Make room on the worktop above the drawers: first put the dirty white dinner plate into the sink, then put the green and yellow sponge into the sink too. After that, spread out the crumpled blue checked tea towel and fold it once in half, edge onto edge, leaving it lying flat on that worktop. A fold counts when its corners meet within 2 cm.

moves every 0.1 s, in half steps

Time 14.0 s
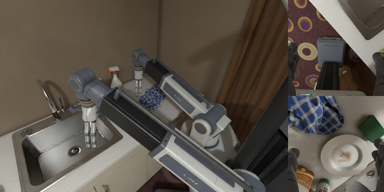C537 R492642466501600500492500400126t500425646i512574647m488574647e507589448 L450621353500600499507500600126t500575645i512426647m488426647e470569342

R501498498t500501500i500499500m500499500 L501498498
R500500500497502501500t500509500i500491500m500491500
R498504503495504502500t500512500i500488500m500488500
R494510510488510505500t500511500i500489500m500489500
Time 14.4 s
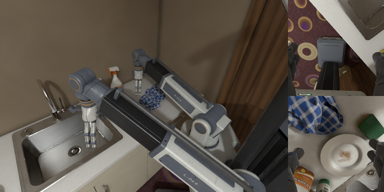C537 R492643466500600497490497401111t500435646i512563647m488563647e507589449 L450621353501600499507501600126t500575645i512426647m488426647e470569342

R490520517482514508500t500508499i500490499m500490499
R487526523476518510500t500506500i500489500m500489500
R485530524474522511500t500506500i500489500m500489500
R485530524471522511500t500506500i500488500m500488500
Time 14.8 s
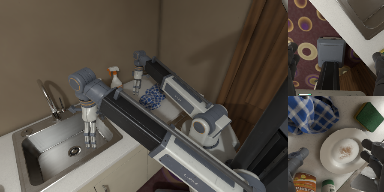C537 R488649470492598481478480405090t500443646i512551647m488551647e508594460 L450621353501600499507501600126t500575645i512426647m488426647e470569342

R485530524471522511500t500507500i500489500m500489500
R484530525473522512500t500508500i500489500m500489500
R484532525473522512500t500508500i500488500m500488500
R485532524473522512500t500509500i500488500m500488500
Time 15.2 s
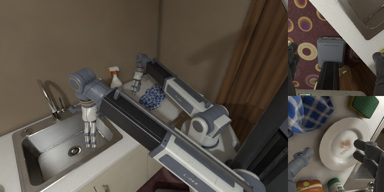C537 R485656475479591464466459415067t500452646i512537647m488537647e510603474 L450621353501600499507501600126t500575645i512426647m488426647e470569342

R485532524471522511500t500509500i500489500m500489500
R486532524471522511500t500509500i500495500m500495500
R485532524473522512500t500511500i500496500m500496500
R486530522474522511500t500512500
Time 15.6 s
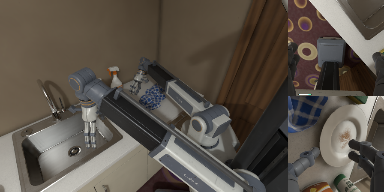C537 R481663480466580451459440431048t500464646i512529647m488529647e513614486 L450621353500600499507501600126t500575645i512426647m488426647e470569342

R486528522475520509500t500504499i500494499m500494499
R490524517479516509500t500514496i500487497m500487497
R491516511487512507500t500503500i500501500m500501500
R497506505494508503500t500501501i500504501m500504501
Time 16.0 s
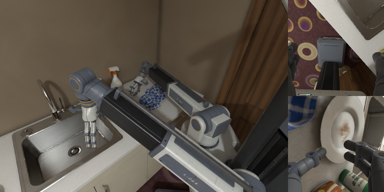C537 R478667484456571445455430444032t500474645i512523646m488523646e516623494 L450621353501600499507501600126t500575645i512426647m488426647e470569342

R500500500
hold
Ri500501500m500501500
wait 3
R502494497
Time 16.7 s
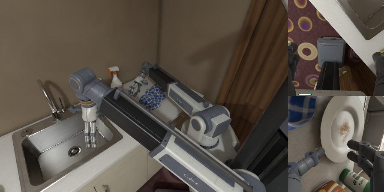C537 R478667484456571445455430445039t500471646i512528647m488528647e516624494 L450621353501600499507501600126t500575645i512426647m488426647e470569342

hold
R502494497
hold
hold
R500504496
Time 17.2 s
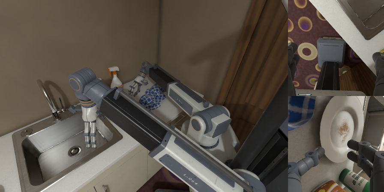C537 R479667484456571446455430445039t500471646i512528647m488528647e516623494 L450621353501600499507501600126t500575645i512426647m488426647e470569342

R498514495
R496528491
R495540488
R495548484
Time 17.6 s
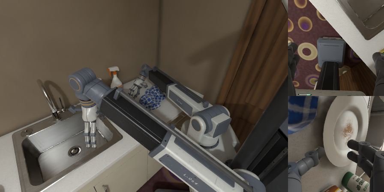C537 R477674482456571445455430445039t500471646i512528647m488528647e515628493 L450621353501600499507501600126t500575645i512426647m488426647e470569342

R493550480
R489534478
R486516476
R483502477
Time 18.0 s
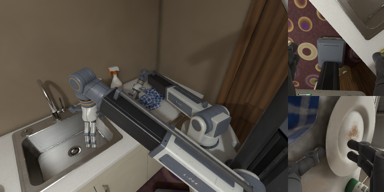C537 R475681478456571445455430445039t500471646i512528647m488528647e514635489 L450621353500600499507501600126t500575645i512426647m488426647e470569342

R485498478
R489496483
R493496487
R497496494499500502500
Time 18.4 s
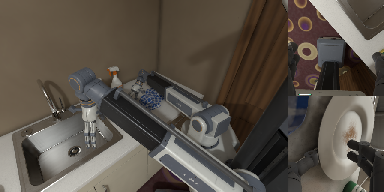C537 R472681475456571445455430445040t500470646i512528647m488528647e511635486 L450621353501600499507501600126t500575645i512426647m488426647e470569342

hold
hold
Ri500495500m500495500
hold
Ri500495500m500495500
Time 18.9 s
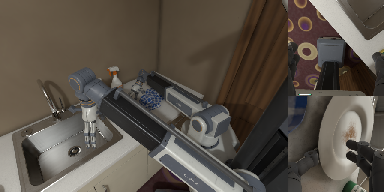C537 R472681475455571445456429445037t500470646i512525647m488525647e511635486 L450621353501600499507501600126t500575645i512426647m488426647e470569342

Ri500495500m500495500
Ri500495500m500495500
Ri500495500m500495500
Ri500495500m500495500
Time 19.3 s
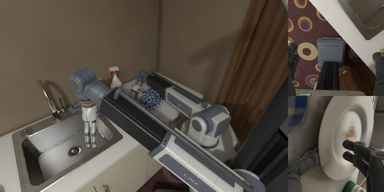C537 R472681475455571445456429445031t500470646i512519647m488519647e511635486 L450621353501600499507501600126t500575645i512426647m488426647e470569342

Ri500495500m500495500
Ri500495500m500495500
Ri500494500m500494500
Ri500494500m500494500
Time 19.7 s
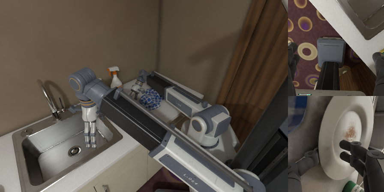C537 R472681475455571445456429445026t500470646i512513647m488513647e511635486 L450621353501600499507501600126t500575645i512426647m488426647e470569342

Ri500494500m500494500
Ri500494500m500494500
Ri500494500m500494500
Rt500509497i500495497m500495497
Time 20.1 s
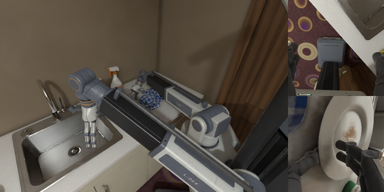C537 R472681475455571445456429445019t500470646i512506647m488506647e511635486 L450621353501600499507501600126t500575645i512426647m488426647e470569342

Rt500521493i500488493m500488493
Rt500531487i500482488m500482488
Rt500527487i500483489m500483489
Rt500525488i500482490m500482491
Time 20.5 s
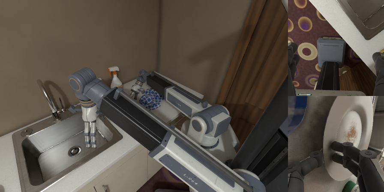C537 R472681475455570445456429445000t500482643i512500643m488499642e511635486 L450621353501600499507501600126t500575645i512426647m488426647e470569342

hold
Rt500525487
hold
hold
R500488496
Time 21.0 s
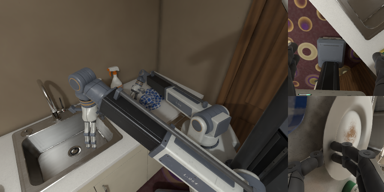C537 R472680475455570445456428446000t500482643i512499643m488498643e512635487 L450621353501600499507501600126t500575645i512426647m488426647e470569342

R498474495501500498500
R498454492500500500500
R496438491496500503500
R492426486495500504500t500526486i500482490m500482489
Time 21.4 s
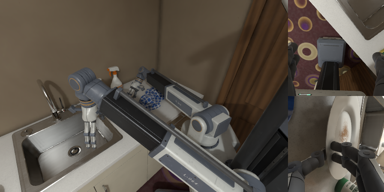C537 R471671474454568443457427448000t500484642i512498643m488498643e511630486 L450621353501600499507501600126t500575645i512426647m488426647e470569342

R487418482494500506500
R482408471491498509500
R475400463487500511500t500524487i500481489m500480488
R468398455484500512500
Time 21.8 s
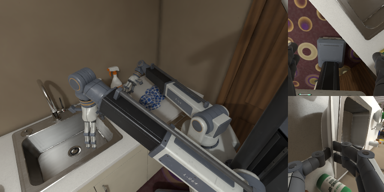C537 R466653468450561439461421453000t500485642i512498644m488498644e510618484 L450621353501600499507501600126t500575645i512426647m488426647e470569342

R463402447483500514500
R452416439484502512500t500523488i500480486m500479486
R440434430488504509500
R430462420492506507500t500522489i500477484m500477484
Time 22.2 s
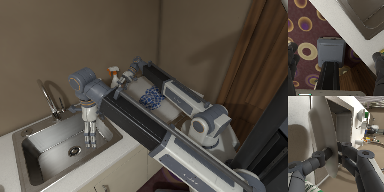C537 R455638455445552435466415460000t500486641i512499645m488499645e504610476 L450621353501600499507501600126t500575645i512426647m488426647e470569342

R425484417494508506500
R420498417498510503500
R420504417499510502500
R422506418499510502500
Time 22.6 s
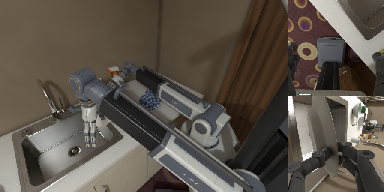C537 R438639439440551438465414463000t500486642i512499645m488499645e493610461 L450621353501600499507501600126t500575645i512426647m488426647e470569342

R423506416499510502500
R422506418499510502500t500521490m500477483
R422506418499510502500
R422506418499508502500
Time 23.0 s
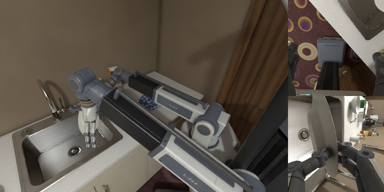C537 R421641423436551442463414466000t500486642i512499645m488499645e481612445 L450621353501600499507501600126t500575645i512426647m488426647e470569342

R422508418499508502500
R422508418499510502500
R422508418499510502500
R421512420499510502500
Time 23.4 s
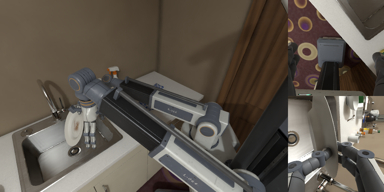C537 R404644407433551445461414468000t500486642i512499645m488499645e469614430 L450621353501600499507501600126t500575645i512426647m488426647e470569342

R424522423499508502500
R427540430499508502500
R430556436501506503500t500520491i500476483m500476483
R437572449
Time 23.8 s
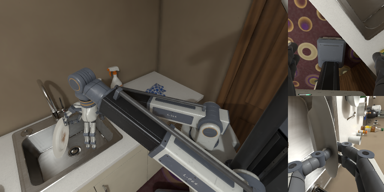C537 R390652395431550448459414470000t500486642i512499645m488499645e456621416 L450621353501600499507501600126t500575645i512426647m488426647e470569342

R444584460500504500500
R451594468
R456596473
R462594477
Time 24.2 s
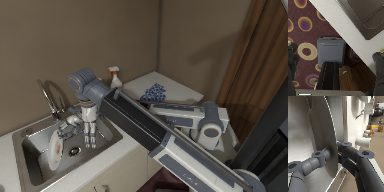C537 R378673387430551449459414471000t500486642i512499645m488499645e445637410 L450621353501600499507501600126t500575645i512426647m488426647e470569342

R471588482
R485570490
R498552499
R514542508503500499500t500520492m500475482
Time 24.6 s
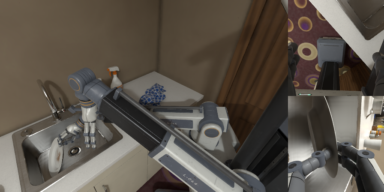C537 R375688385430551449459414471000t500486642i512499645m488499645e441651409 L450621353501600499507501600126t500575645i512426647m488426647e470569342

R524542515507500492500
R533544523513500484500
R537546528517500477500
R541550530519500474500
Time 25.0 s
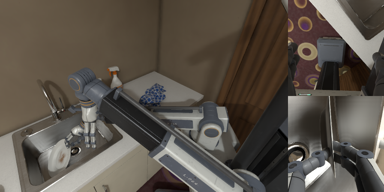C537 R381698390437563455449423463000t500484643i512497644m488497644e443654410 L450621353501600499507501600126t500575645i512426647m488426647e470569342

R539552529519500474500
R535554524518500476500t500523489m500478483
R527556517516500479500
R521552512513500484500i500480486m500479485
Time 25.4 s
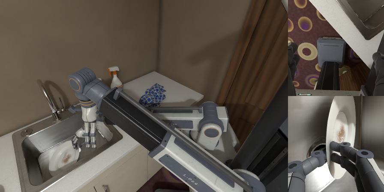C537 R388710395448577463437436455000t500483644i512496643m488496643e443657410 L450621353501600499507501600126t500575645i512426647m488426647e470569342

R514546508509500489500
R509540505507500492500
R508538502506500494500t500527487i500481487m500481486
R506530501505500496500
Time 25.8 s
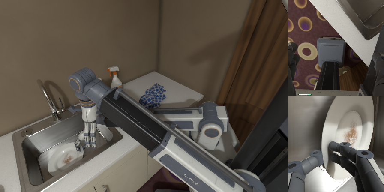C537 R389718396452580465435440453000t500480645i512496643m488496643e442662410 L450621353501600499507501600126t500575645i512426647m488426647e470569342

R504522500503500495500
Rt500530485i500482488m500481487
hold
hold
R501504498t500524489i500486492m500486491
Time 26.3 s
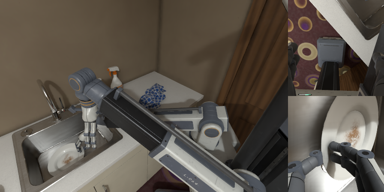C537 R390720397452580465435440454000t500479646i512497643m488497643e442664410 L450621353500600499507501600126t500575645i512426647m488426647e470569342

Rt500508497i500495497m500495497
Rt500499500i500501500m500501500
Rt500498500i500502500m500502500
Rt500498500i500504501m500504501
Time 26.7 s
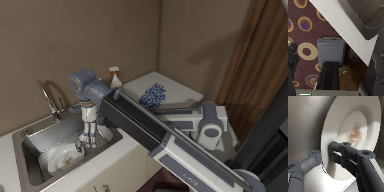C537 R390721397453581465434441453004t500476646i512497643m488497642e442665410 L450621353501600499507501600126t500575645i512426647m488426647e470569342

Rt500497500i500505501m500505501
R501494498t500490499i500523503m500522503
Rt500488499i500524503m500524503
Rt500490498i500520502m500520502
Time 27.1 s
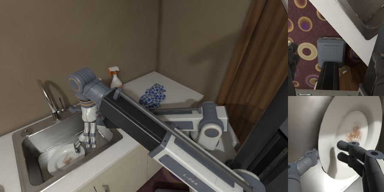C537 R390721396453582466433442453031t500466646i512515645m488514645e441664410 L450621353501600499507501600126t500575645i512426647m488426647e470569342

Ri500511501m500511501
R503496499m500505501
R507496504503500499500t500501499
R512494507505500496500t500502499m500502500
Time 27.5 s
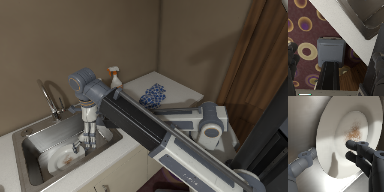C537 R390721397454582467433443452047t500460645i512525646m488525647e442664409 L450621353501600499507501600126t500575645i512426647m488426647e470569342

R522490514507500492500t500503500
R527480517509500489500t500498501i500508500m500508500
R522446514511500483500t500500501
R514410508515498481500t500498501i500509500m500509500
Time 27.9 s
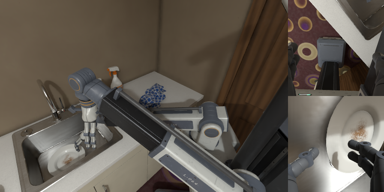C537 R395717400460587471429451449052t500461645i512530646m488530647e442658410 L450621353501600499507501600126t500575645i512426647m488426647e470569342

R511388504515500481500t500491500i500514500m500514500
R514384503517500482500t500485500i500518500m500518500
R526386507519500483500t500490500
R540390511519502486500t500495500
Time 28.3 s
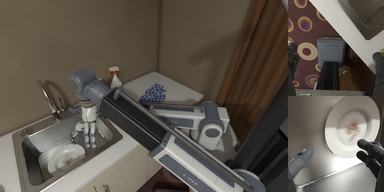C537 R398695401472594482424467444081t500449645i512547647m488547647e439635405 L450621353501600499507501600126t500575645i512426647m488426647e470569342

R554398514521504487500
R562404516522506489500
R572416522519512490500
R582428525513522489500
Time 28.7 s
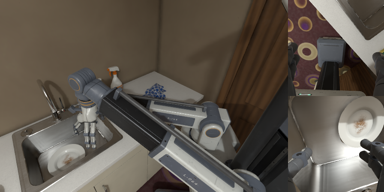C537 R410676405479598497419481445084t500449645i512550646m488550647e447617401 L450621353501600499507501600126t500575645i512426647m488426647e470569342

R584448526509532489500
R581464527505536491500
R578480525501538494500
R574490523498538495500
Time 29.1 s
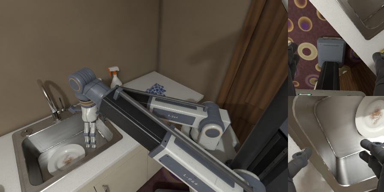C537 R427668410486599505407488465084t500449645i512550646m488550647e460610401 L450621353501600499507501600126t500575645i512426647m488426647e470569342

R570496523497540494500
R567498523496540495500
R567498523496538495500
R568500522496538495500
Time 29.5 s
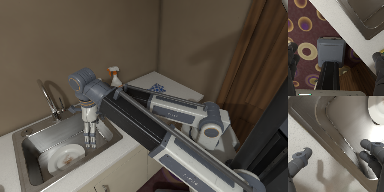C537 R441668415490599505401491492084t500449645i512550646m488550647e471610404 L450621353501600499507501600126t500575645i512426647m488426647e470569342

R566500521496540495500
R566500521496540495500
R568500522496538495500
R568500522497538496500
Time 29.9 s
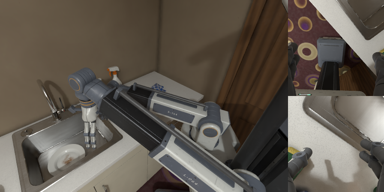C537 R454669419494600504402494520084t500449645i512550646m488550647e481611407 L450621353501600499507501600126t500575645i512426647m488426647e470569342

R568500522497538496500
R565498523496538495500
R567498523496540495500
R567500523496540495500
